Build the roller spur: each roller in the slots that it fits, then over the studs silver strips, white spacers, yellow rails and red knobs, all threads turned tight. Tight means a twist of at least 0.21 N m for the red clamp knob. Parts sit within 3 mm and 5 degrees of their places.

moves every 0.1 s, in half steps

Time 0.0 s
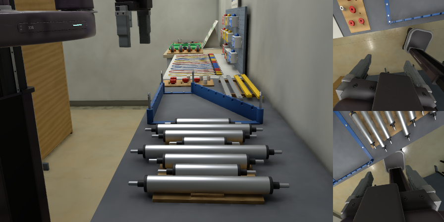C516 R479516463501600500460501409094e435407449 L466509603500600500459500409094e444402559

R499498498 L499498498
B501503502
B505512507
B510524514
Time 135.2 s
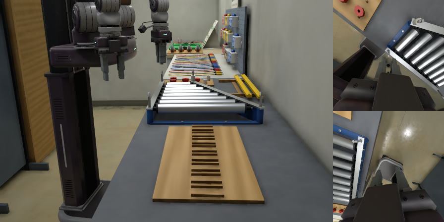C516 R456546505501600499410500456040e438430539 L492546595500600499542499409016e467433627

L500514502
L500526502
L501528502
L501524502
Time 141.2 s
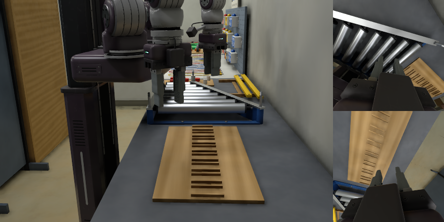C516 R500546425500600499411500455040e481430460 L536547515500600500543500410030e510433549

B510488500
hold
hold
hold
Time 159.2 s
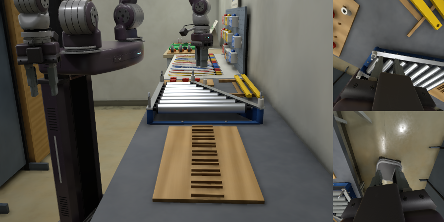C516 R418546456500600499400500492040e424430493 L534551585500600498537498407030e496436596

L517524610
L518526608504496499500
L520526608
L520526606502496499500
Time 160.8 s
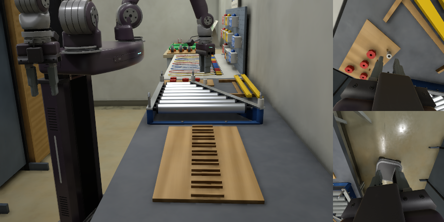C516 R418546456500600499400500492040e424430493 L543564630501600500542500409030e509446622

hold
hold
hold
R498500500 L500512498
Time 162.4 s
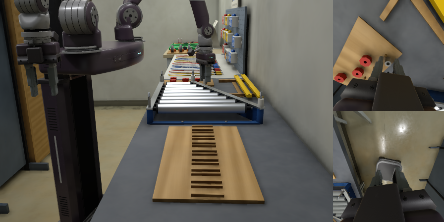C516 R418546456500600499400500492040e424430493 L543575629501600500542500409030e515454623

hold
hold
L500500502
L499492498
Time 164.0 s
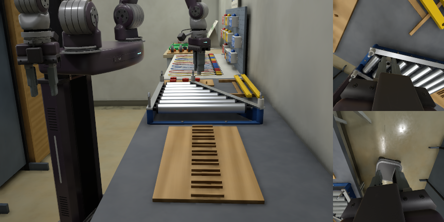C516 R418546456500600499400500492040e424430493 L530553576501600501542500409016e497438593

L450484398
L445486401
L444488403
L442490403
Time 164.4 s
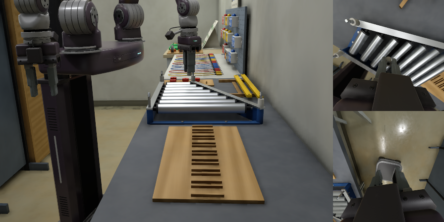C516 R418546456500600499400500492040e424430493 L519551558501600501542500409016e489436583

L442490403
L442490403
L442490403
L442490403
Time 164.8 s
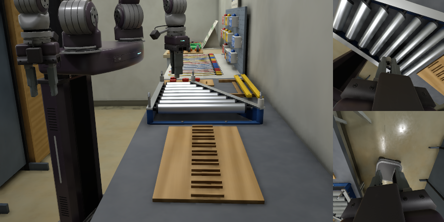C516 R418546456500600499400500492040e424430493 L505548534501600501542500409016e482438573

L444490403
L444490403
L442490403
L444490405
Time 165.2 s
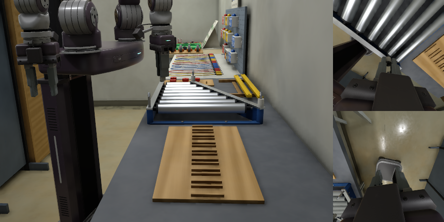C516 R418546456500600499400500492040e424430493 L493546513501600501542500409016e476441563

L447490410
L452492420
L462494437
L474496456
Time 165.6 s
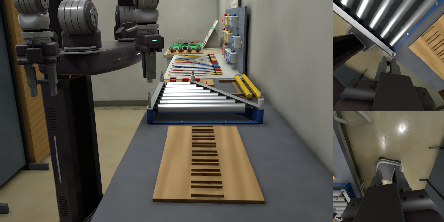C516 R418546455500600499400500492040e424430493 L483545498500600500542500409016e471447554

L484496473
L489498485
hold
L499498498
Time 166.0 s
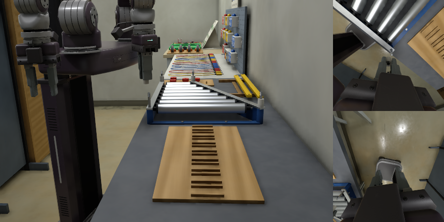C516 R418546456500600499400500492040e424430493 L481545495500600500542500409016e470449552

hold
hold
hold
hold
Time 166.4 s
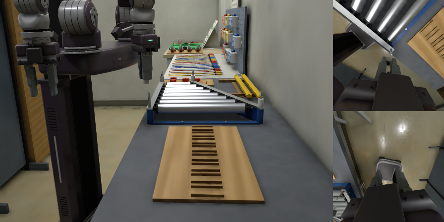C516 R418546456500600499400500492040e424430493 L481544494500600500542500409016e470449551

hold
hold
hold
hold
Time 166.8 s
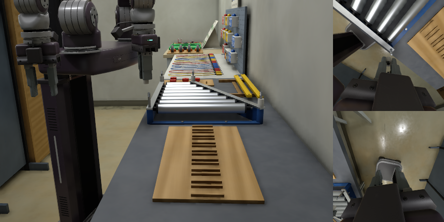C516 R418546456500600499400500492040e424430493 L481544494500600500542500409016e470449551

hold
L505498497
L510498492
L510498494498500500500
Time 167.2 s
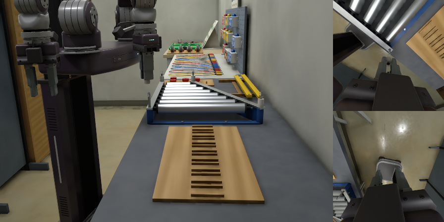C516 R418546456500600499400500492040e424430493 L483544493500600500542500409016e471450551

L505498497
L502498499
hold
hold
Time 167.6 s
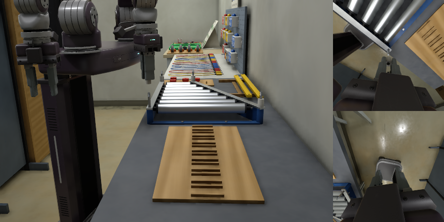C516 R418546456500600499400500492040e424430493 L483544493500600499542499409016e471450551

hold
hold
hold
hold
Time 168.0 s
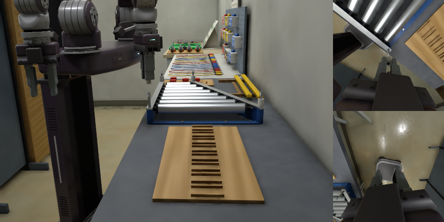C516 R418546456500600499400500492040e424430493 L483544493500600499542499409016e471450551

L500512502
L500524502
L501528502
L501524502
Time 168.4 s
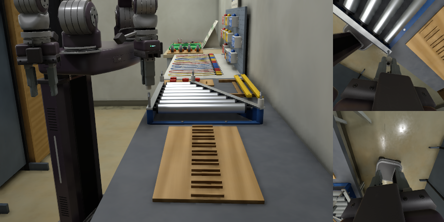C516 R418546456500600499400500492040e424430493 L483548493500600499542499409016e471452549

L500518502
L500514502
L500512502
L500512502
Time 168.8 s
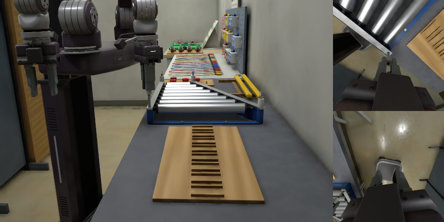C516 R418546456500600499400500492040e424430493 L483553492500600499542499409016e472454548

L500512502
L500512502
hold
L500502502
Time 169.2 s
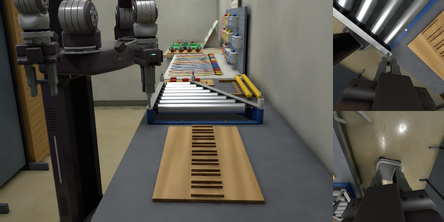C516 R418546456500600499400500492040e424430493 L483554492500600499542499409016e472455547

hold
hold
L499502504
L499500506
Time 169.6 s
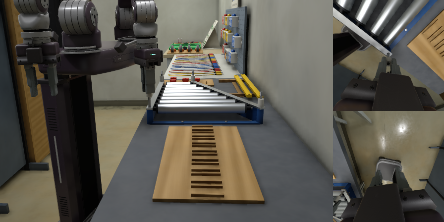C516 R418546456500600499400500492040e424430493 L483554492501600499542498409016e472455547

L497500503
L498500501
L498500500
L499500498
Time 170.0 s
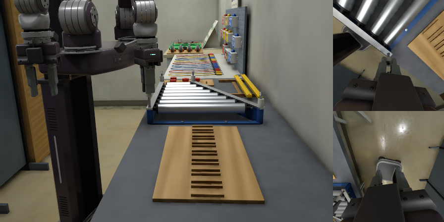C516 R418546456500600499400500492040e424430493 L483554493501600499542499409016e472455547

L500500498
L502500499
L504500499
L504500501
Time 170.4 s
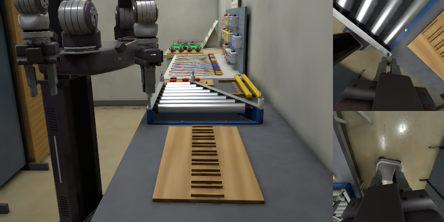C516 R418546456500600499400500492040e424430493 L483555492500600499542499409016e472456547

R501498502 L501500504
hold
L499498506
L497498503
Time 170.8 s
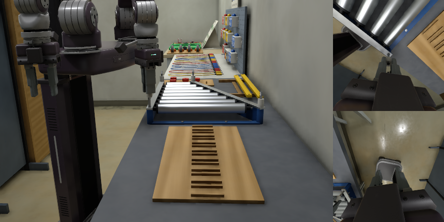C516 R418546456500600499400500492040e424430493 L483555493500600499542499409016e472455547

hold
L500500500
L500500500
hold
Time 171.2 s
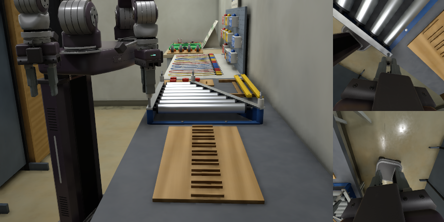C516 R418546456500600499400500492040e424430493 L483555492500600499542499409016e472455547

hold
L500510502
L500522502
L500528502
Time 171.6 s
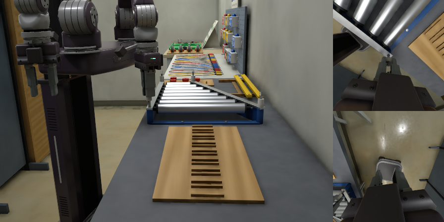C516 R418546456500600499400500492040e424430493 L483558493500600499542499409016e472457546

L500526502
L500520502
L500512502
L500506502
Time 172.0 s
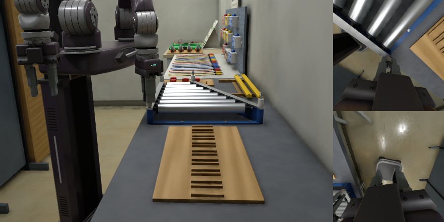C516 R418546456500600499400500492040e424430493 L483562492500600499542499409016e472460545

hold
hold
hold
L500500502500498500514
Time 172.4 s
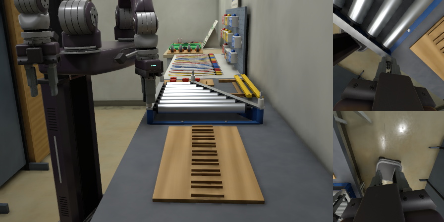C516 R418546456500600499400500492040e424430493 L483562492500600499542499409016e472460545

hold
hold
hold
L501488502
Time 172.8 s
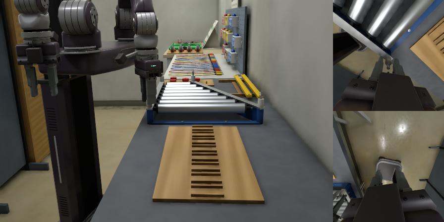C516 R418546456500600499400500492040e424430493 L483562493500600499543499410030e472460545

L501472502
L503454505
L505436512500498500500
L517432531500492500497
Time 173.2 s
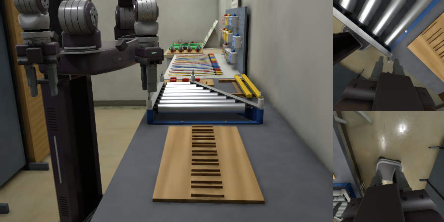C516 R418546456500600499400500492040e424430493 L484552494501600498544498410030e472454548

L531440557500484500500
L544464577502478500500
L551490590502476500500
L559508592502474500500
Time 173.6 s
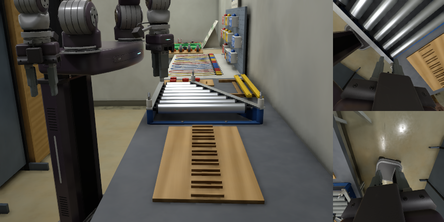C516 R418546456500600499400500492040e424430493 L494546510500600498557498418027e476444559

L564516589502474500500
L569516584502476500500
L575516579502476499500
L580516574502476499500
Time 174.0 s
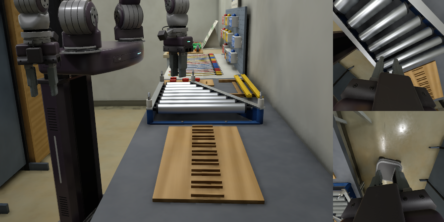C516 R418546456500600499400500492040e424430493 L510549527500600499571499430027e484441567

L583514573500476498500
L585514569500474498500
L585514569502474499500
L585514569502476499500
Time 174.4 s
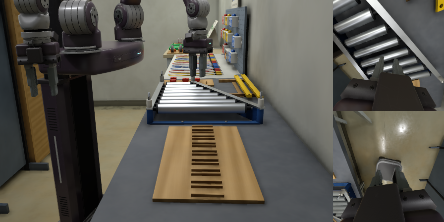C516 R418546456500600499400500492040e424430493 L528552541500600499583499444027e494443573

L585512569500476498500
L584514569500476498500
L585514569500476498500
L585514569500476498500
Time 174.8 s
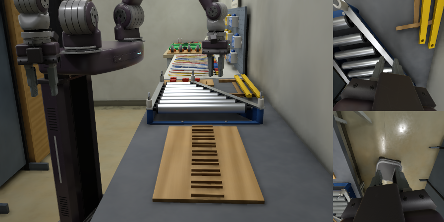C516 R418546456500600499400500492040e424430493 L544555553500600499591499458027e505447580

L585512569502474499500
L584514569502474499500
L585514569500476498500
L582514568500476498500
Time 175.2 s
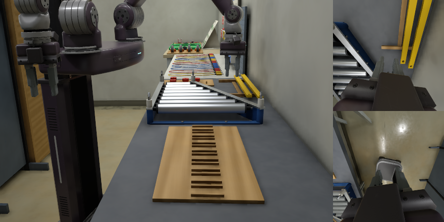C516 R418546456500600499400500492040e424430493 L564558569500600499597500477027e515453587

L578512565500478498500
L567512554500480498500
L551512542500484498500
L536512530500490498500
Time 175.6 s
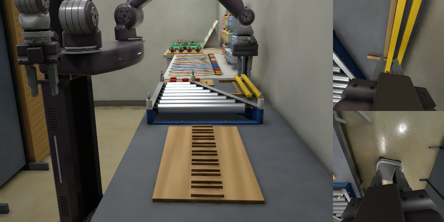C516 R418546456500600499400500492040e424430493 L578561579500600499600500490027e524461593

L520510518
L508508510
L501504504
hold
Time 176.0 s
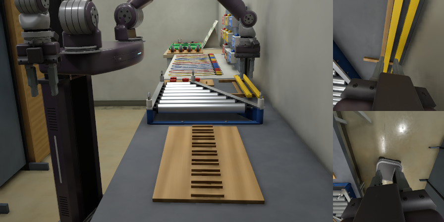C516 R418546456500600499400500492040e424430493 L579562581500600499600499491027e526463594

hold
hold
hold
hold
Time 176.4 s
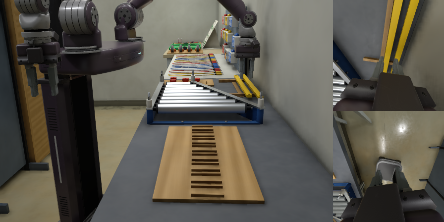C516 R418546456500600499400500492040e424430493 L580563581501600499600499491027e526463594

hold
hold
hold
hold
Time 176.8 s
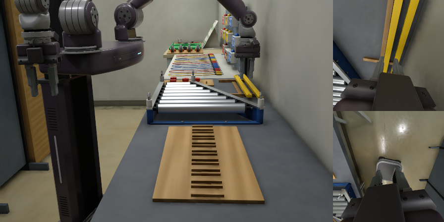C516 R418546456500600499400500492040e424430493 L580563581501600499600499491027e525463594

L498502516
L499508535
L501512554
L501516568
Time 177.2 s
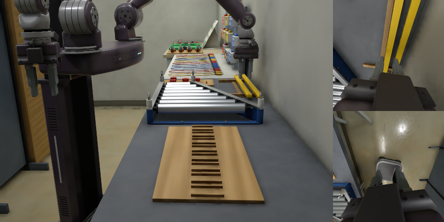C516 R418546456500600499400500492040e424430493 L580565589501600499600499491027e526464598

L504522582
L503530585
L502536573
L501538552
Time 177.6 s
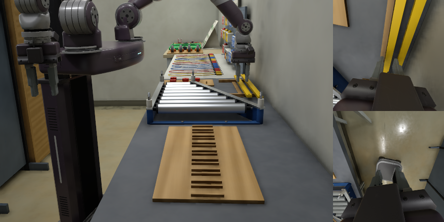C516 R418546456500600499400500492040e424430493 L581572605500600499600499491027e529468607

L499532527
L498524508502500499500
L498512500
L498504500
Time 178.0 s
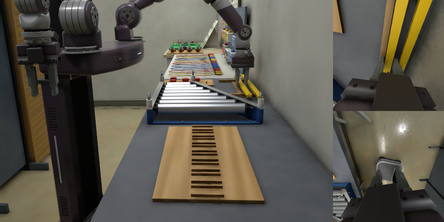C516 R418546456500600499400500492040e424430493 L581577607501600500600499491027e530472609

hold
hold
hold
L498498500500500500473
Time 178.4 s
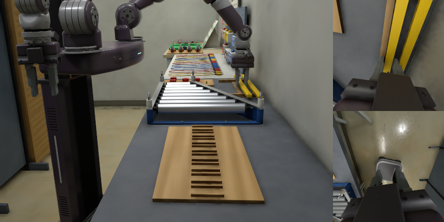C516 R418546456500600499400500492040e424430493 L581577607501600500600499491026e530472609

hold
hold
L500498502
hold
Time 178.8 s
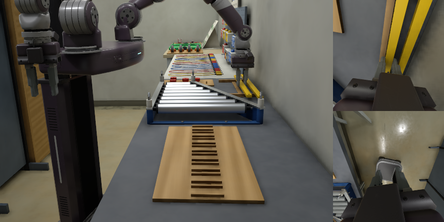C516 R418546456500600499400500492040e424430493 L581577607501600500600499491019e530472609

hold
hold
L494482499
L487466495
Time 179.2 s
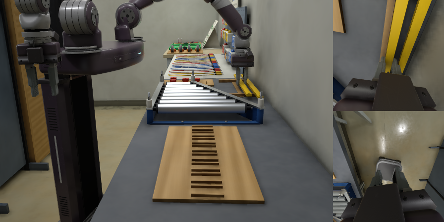C516 R418546456500600499400500492040e424430493 L581576607501600500600499491019e530471609

L470458482
L448456468
L431454455
L420456449
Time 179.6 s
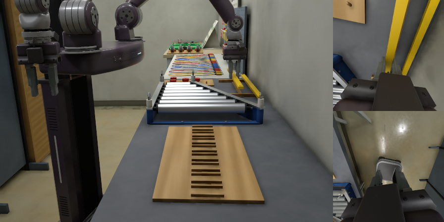C516 R418546456500600499400500492040e424430493 L569565599502600500600498491019e523459605

L413460445
L411460444
L411460446
L412462447
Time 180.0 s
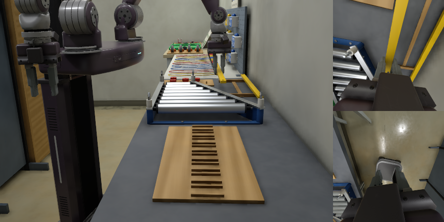C516 R418546456500600499400500492040e424430493 L550557588502600500600498491019e510446599

L411464444
L411466444
L410474442
L410480442
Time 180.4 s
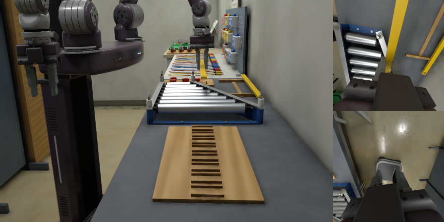C516 R418546456500600499400500492040e424430493 L531551575502600500600498491019e497437593

L408488441
L408496441
L408500441
L408504441
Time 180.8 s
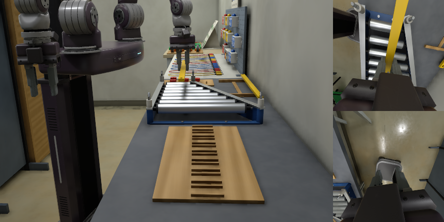C516 R418546456500600499400500492040e424430493 L512550563502600500600498491019e485434588

L406506441
L408506441497500503500
L413504445
L418504450
